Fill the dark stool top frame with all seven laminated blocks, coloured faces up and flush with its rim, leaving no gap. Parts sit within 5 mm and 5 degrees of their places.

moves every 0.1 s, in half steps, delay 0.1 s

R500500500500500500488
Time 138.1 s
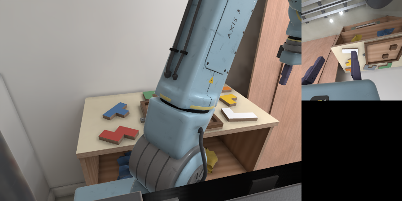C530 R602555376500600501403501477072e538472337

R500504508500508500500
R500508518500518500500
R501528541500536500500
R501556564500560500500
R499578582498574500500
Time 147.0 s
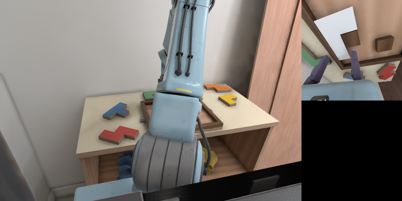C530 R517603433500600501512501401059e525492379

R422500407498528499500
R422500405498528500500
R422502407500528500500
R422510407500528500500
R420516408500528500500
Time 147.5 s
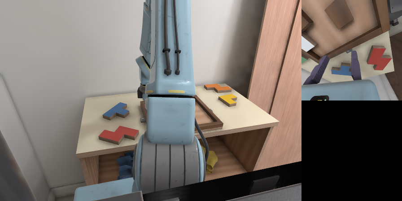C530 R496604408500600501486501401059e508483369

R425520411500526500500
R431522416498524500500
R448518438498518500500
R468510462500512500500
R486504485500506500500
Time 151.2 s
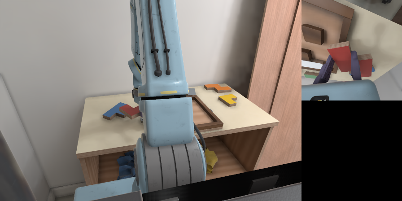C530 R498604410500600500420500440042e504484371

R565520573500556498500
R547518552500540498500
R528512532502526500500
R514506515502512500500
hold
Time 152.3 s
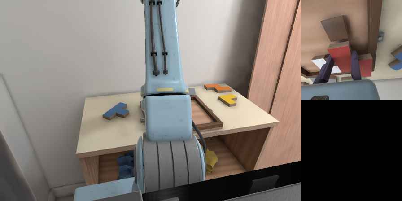C530 R511609425500600500403500476042e507491379

R500508500
R500512500
R500516500
R500518500
R500520500
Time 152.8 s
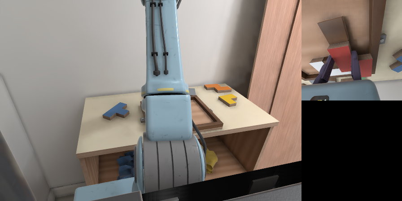C530 R511612425500600501403500476042e507493381

R500516500
R500510502
hold
R500500500
hold
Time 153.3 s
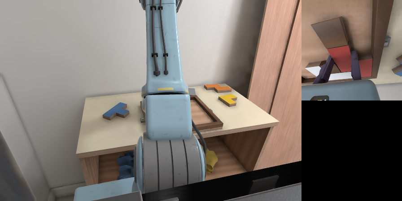C530 R511615425500600501403500476042e507494383

hold
R500500500500500500517
hold
hold
hold
hold
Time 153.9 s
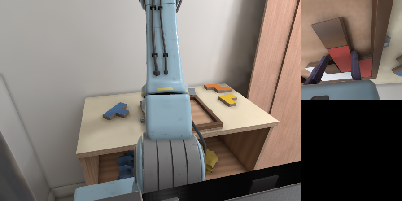C530 R511615425500600501403500476059e507494383

hold
R498486500
R496470501
R491452498e484472469
R483446498500496500500
R453458495500490500500
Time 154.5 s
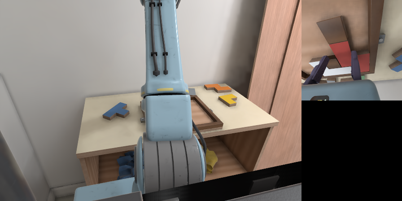C530 R510608425500600501403500476059e505489377

R423478489500484500500
R398494487500480498500
R386498486500476500500
R379500484498476500500
R381500483500476500500
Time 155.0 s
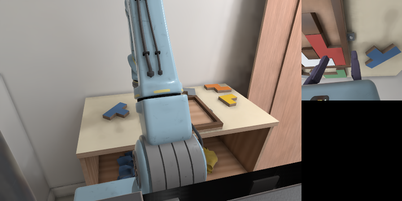C530 R485603422500600501409500459059e491487372

R379500484500476500500
R381502485500476500500
R381502485500476500500
R381500485500476500500
R381502485500476500500
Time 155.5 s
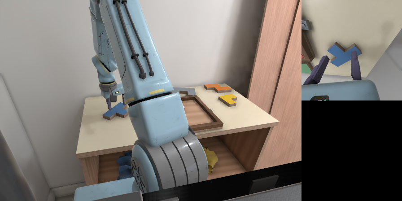C530 R452603418500600501421501439059e474491369

R381504485500476500500
R381506485500476500500
R381506483500476500500
R379508484500476500500
R379508486500476500500
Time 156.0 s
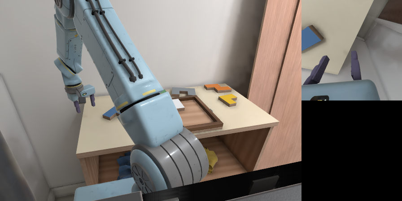C530 R416605413501600501438501421059e458500368

R384508487500476500500
R396506488500480502500
R422504490500486502500
R453504495500490500500
R479502497
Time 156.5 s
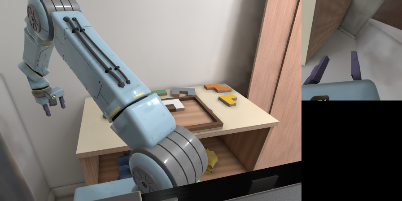C530 R393606410500600501452501412059e445511367

hold
hold
hold
hold
hold
B500494500
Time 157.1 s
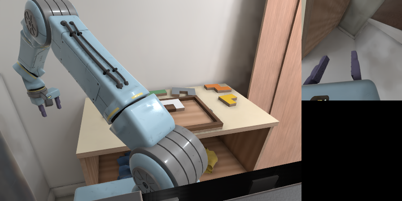C530 R391606410500600501453501412059e445512367

B500484500
R502498501 B500472500
B500462500
B500453500
B501446500
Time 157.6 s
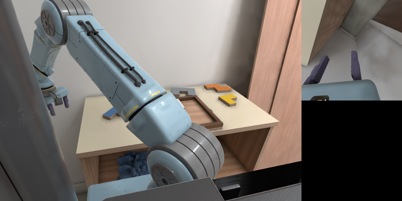C530 R404606413501600501453501412059e461512370

B501440500
B500437500
B500437499
B500438499
B500440500
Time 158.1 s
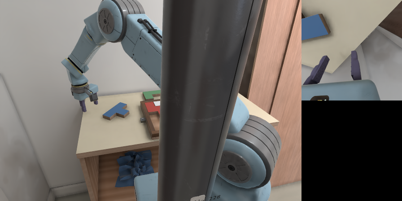C530 R440606421500600501453501412059e494512378

B501446500
B501453500
B500462500
B500472500
B500483500
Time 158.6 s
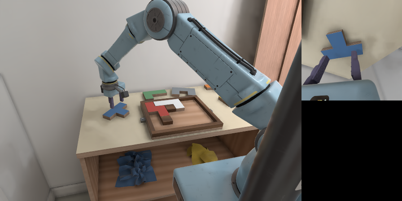C530 R464606427500600501453501412059e517512384

hold
hold
hold
hold
hold
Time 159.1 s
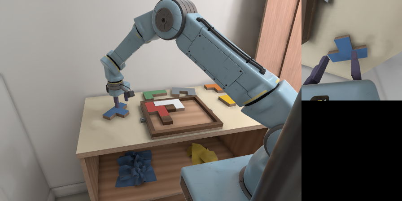C530 R465606427500600501453501412059e518512384

hold
R498516500
R496532501
R496544499498500500500
R498546499
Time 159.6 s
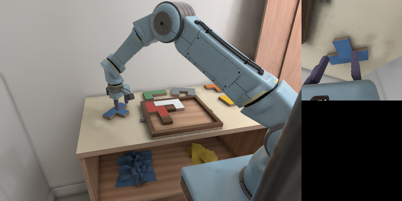C530 R464612427500600500453500412059e517515385

R498538500
R498528500
R500512500
hold
hold
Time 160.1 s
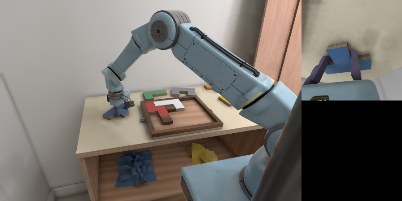C530 R464618427500600500453500412059e515519387

R500500500500500500470
hold
hold
hold
hold
hold
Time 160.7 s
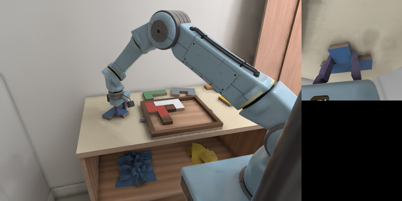C530 R464618427500600500453500412042e515519387

R500498500
R500484500
R500466500
R504448501500504500500
R513436503500510500500
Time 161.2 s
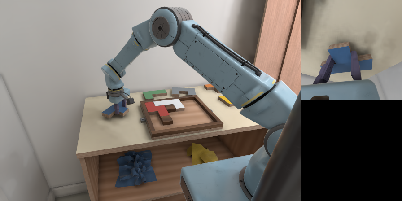C530 R464611427500600500452500412042e517515386

R538446505500530500500
R565464507500554500500
R591484509502572500500
R606494512501584498500
R612500512500590498500
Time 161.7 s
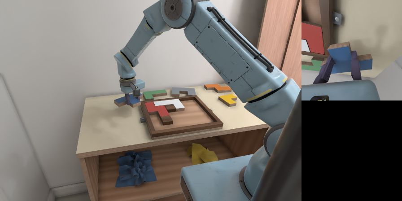C530 R486603430500600501410500457042e526502382

R614500514500592500500
R610500513500588500500
R612500512500590498500
R612502512500590498500
R610506515502590500500
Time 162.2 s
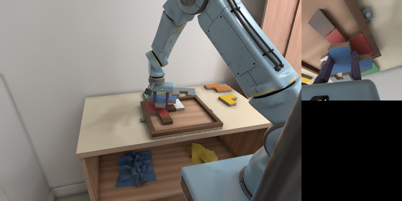C530 R517604433500600500409500541042e534494380

R610512515502590500500
R610514513500590498500
R608514511500586498500
R597514512500578500500
R572510507500558500500
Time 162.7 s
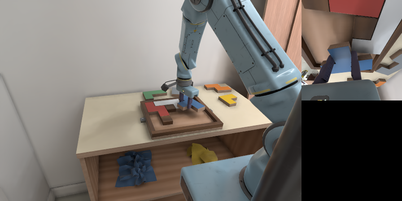C530 R543607437500600501460499592042e541493385

R545506506500536498500
R519502502500516498500
hold
hold
R500500500
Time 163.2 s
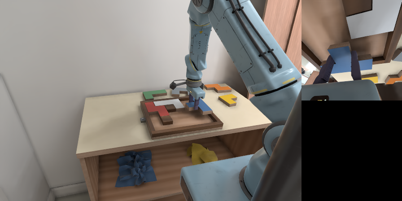C530 R550608437501600500476500597042e542494386

hold
R500502500500500502500
R500506500
R500508500502500501500
R500510498
R500512498
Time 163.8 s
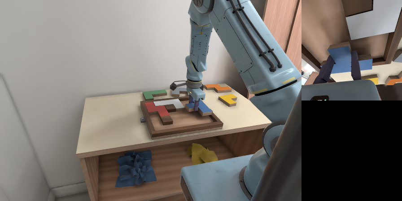C530 R550610437499600502476498597042e542494387

R500516500
R502518501
R503518503
R503516505
R503510503
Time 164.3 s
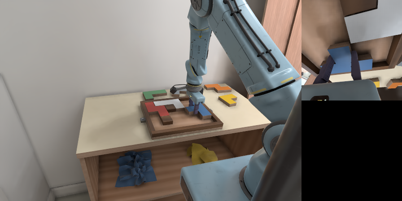C530 R550615438500600502476498597042e542497391

R502504501
hold
hold
R500500500500500500517
hold
hold
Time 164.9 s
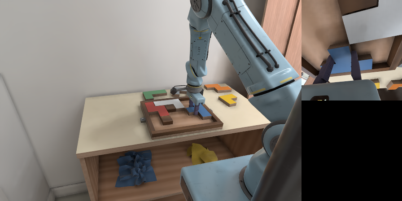C530 R550615438499600502476498597050e543497391

hold
hold
hold
R500486502
R501468504
R503452505
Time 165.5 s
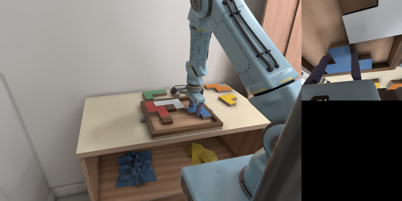C530 R550612438499600502476498597059e543496389

R511446512
R532460531
R550480554500502500500
R566496570
R574500579500504500500
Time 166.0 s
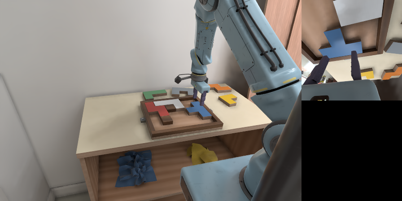C530 R560603449499600502477498597059e549495392

R580502584
R578500584500504500500
R578500584
R577502582500504500500
R578506584
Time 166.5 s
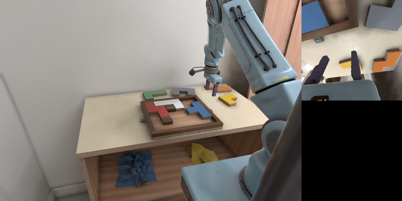C530 R580603469500600501479499598059e561506408

R578508584502504500500
R580512584
R577514582500504500500
R572514575
R566514570502502500500
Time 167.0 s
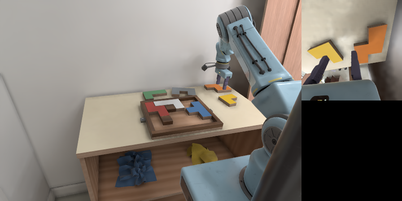C530 R603606494500600500483500598059e578526422

R550510556
R534508537502502500500
R517502519
R506500509
R500500502
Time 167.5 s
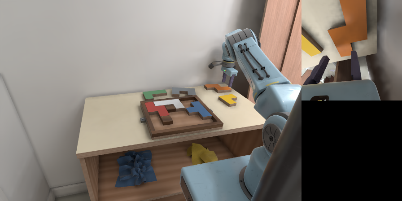C530 R611607503500600501484499599059e587539426

hold
hold
R500500500
R500504500
R500514500
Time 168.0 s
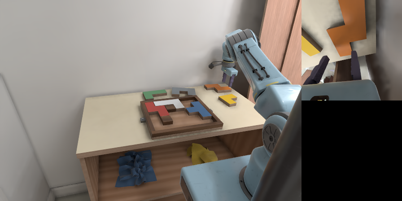C530 R611608503500600501484499599059e587539426

R501528498500498500500
R501538498
R500538500
R500530500
R500518500
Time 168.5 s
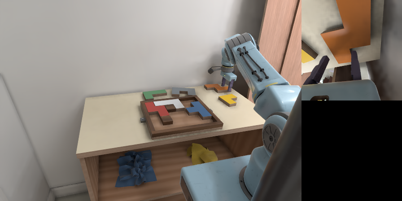C530 R611616502500600501483499598059e587543427

R500508500
hold
hold
hold
R500498500500500502470
hold
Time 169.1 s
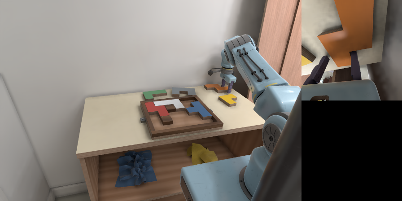C530 R611618502500600501483499598059e587543427

R500500500
hold
hold
hold
R498496500
R500482500
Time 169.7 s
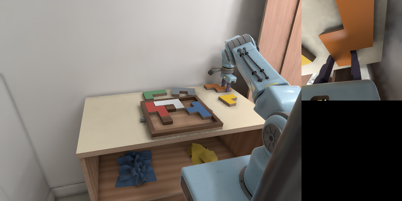C530 R611617502499600502483498598042e587543427

R500464498500498500500
R497444495500494500500
R488438486500486500500
R473452465498464500500
R455470443498440500500e457414467
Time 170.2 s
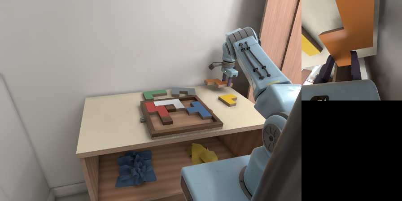C530 R609605500500600502474498597042e584531424

R443484427500424500500
R437494418500416500500
R433500411500408500500
R425498403500400500500
R424498399500398498500
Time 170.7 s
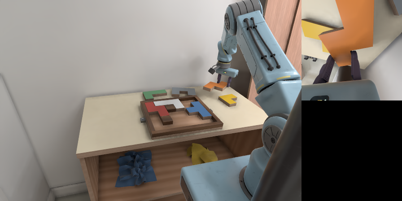C530 R593603479499600501414499551042e576506410

R422498397500394498500
R424500399498394500500
R424500399498394500500
R424504399500396500500
R424508397500396500500
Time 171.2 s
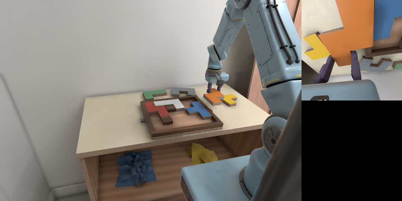C530 R572603451500600501411500455042e574490396

R426510398500396500500
R424510399500396500500
R425512403498398500500
R428514406498402500500
R445510425500424502500
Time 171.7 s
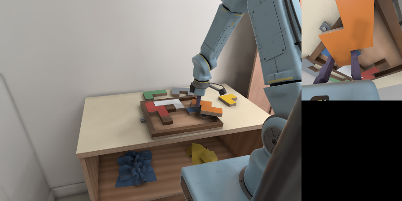C530 R551607424500600501488501401042e569484388

R463506447500446502500
R481502474500472500500
R492502492
hold
hold
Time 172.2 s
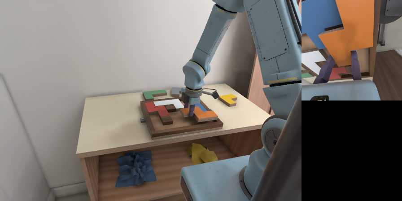C530 R544608414499600501523501403042e567484386

hold
R500502500
R500506500500502498500
R500508500
R500510500500500498500
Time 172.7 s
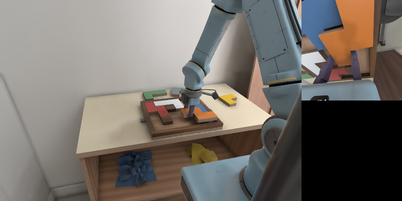C530 R544609414500600501522500402042e566484386

R502512500
R500516500
R500518500
R502520500
R502516500
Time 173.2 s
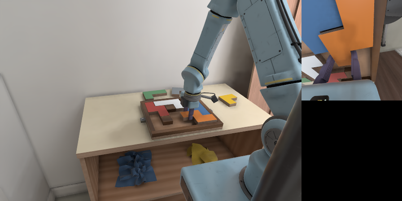C530 R544614414501600500522500402042e563487390

R502510501
hold
hold
hold
R500500498500500500517
hold
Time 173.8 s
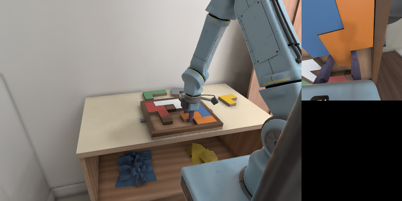C530 R545615414501600500522500402043e563488390

R500500500
hold
hold
hold
R500486498
R501470498
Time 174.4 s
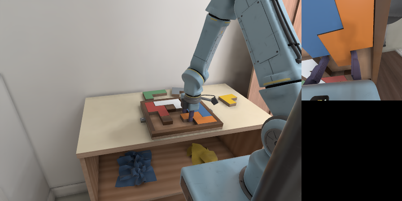C530 R544614414501600500522500402059e563487390

R507452502500504500500
R515446513500512500500
R539460534500528500500
R562480553500548500500
R582494569498564500500
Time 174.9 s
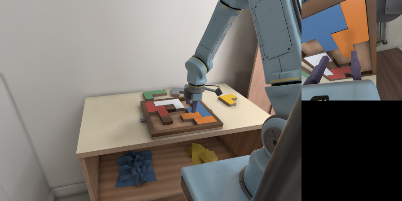C530 R553603420501600500501500400059e573482385

R592498575500572500500
R595500578500572500500
R595502578500572500500
R597508578502574500500
R597514578502574500500
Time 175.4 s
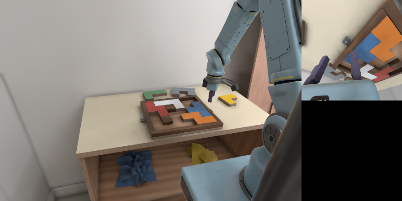C530 R579604441500600500437500423059e584487393

R591518573500570500500
R587522570500566500500
R562518551502548500500
R539512532502530500500
R518504514502514500500
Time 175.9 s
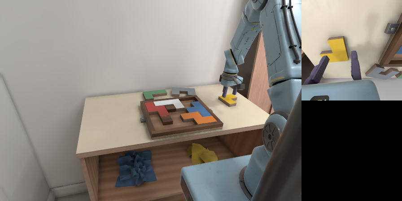C530 R597608456499600501408500462059e590497402

hold
hold
hold
hold
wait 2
R498500500
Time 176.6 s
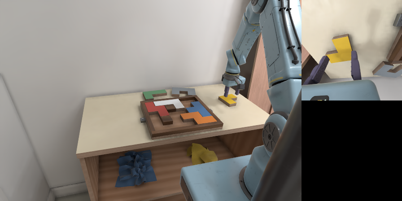C530 R599608457500600501406500465059e590497403

hold
hold
hold
R501510498
R501522498498500500500
R502530500
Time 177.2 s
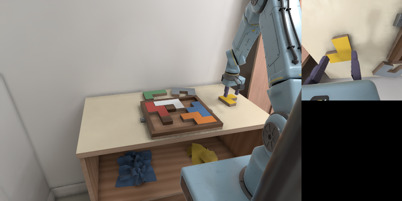C530 R598610457500600501406500465059e590498404

R502532500
R501526498
R500520500
hold
R500502500
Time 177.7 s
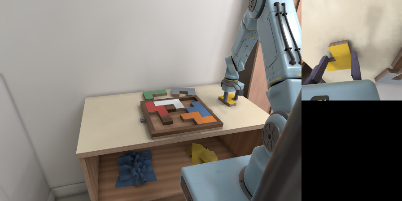C530 R599616457500600500406500465059e591502407

hold
hold
R500500500500500498470
hold
R498500500500500500500
